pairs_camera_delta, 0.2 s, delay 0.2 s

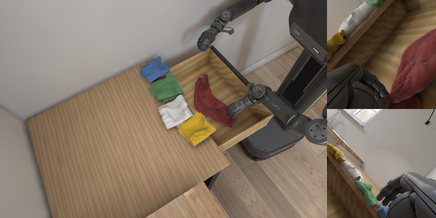R 221 -322 1206, -38 80 47, -50 25 -83, 34, tips 12 16 105, 18 62 105, 3 62 105, -10 63 102, -23 64 92. L 355 21 1168, 3 49 87, 97 -22 9, 0, tips 14 -38 102, 17 -49 105, 3 -47 104, -11 -44 102, -23 -45 92. Base. Camera 1802, -9 -48 -87

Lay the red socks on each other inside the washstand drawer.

R: position x=+0 y=+0 z=+0 grip=+1 thumb thumb_x=+0 thumb_y=+0 thumb_z=+0 index index_x=+0 index_y=+0 index_z=+0 middle middle_x=+0 middle_y=-1 middle_z=+0 ring ring_x=+0 ring_y=+0 ring_z=+0 little little_x=+0 little_y=-1 little_z=+0 | L: position x=-12 y=-16 z=-35 rotation rx=+0.5 ry=+2.2 rz=+1.0 thumb thumb_x=+1 thumb_y=-13 thumb_z=-6 index index_x=-1 index_y=+12 index_z=-4 middle middle_x=+0 middle_y=+4 middle_z=-1 ring ring_x=+0 ring_y=+1 ring_z=+0 little little_x=+0 little_y=+1 little_z=+0
